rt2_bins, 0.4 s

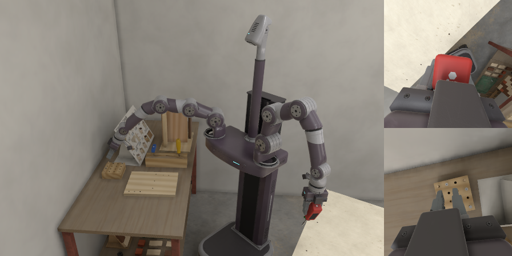R 543 -616 905, 34 -36 -87, -72 -69 0, 21. L 91 479 943, 0 0 -100, 77 -64 0, 46. Base. Camera 1192 934 1908, -58 -68 -45, -76 65 0

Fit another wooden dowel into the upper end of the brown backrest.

0 162 128 110 129 127 137 198 128 128 128 128 128 128 158 128 128 128
